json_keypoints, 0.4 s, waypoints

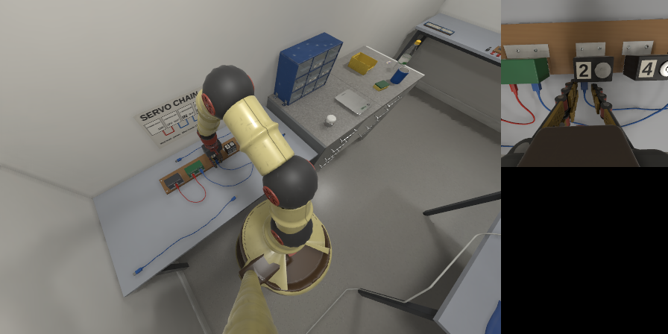R 553 48 868, 0 0 -100, 8 -100 0, 29. Base. Camera 33 157 1728, 39 -26 -88, -55 -84 0
{"arm": {"points": [552.9, 48.2, 988.1, 550.9, 72.8, 868.1, 554.7, 23.9, 868.1]}, "base": [0.0, 0.0, 0.000]}

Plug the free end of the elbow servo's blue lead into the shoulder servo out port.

{"arm": {"points": [541.4, 47.6, 1001.4, 539.4, 73.9, 881.5, 543.4, 22.2, 881.3]}, "base": [-0.1, 0.0, 0.000]}
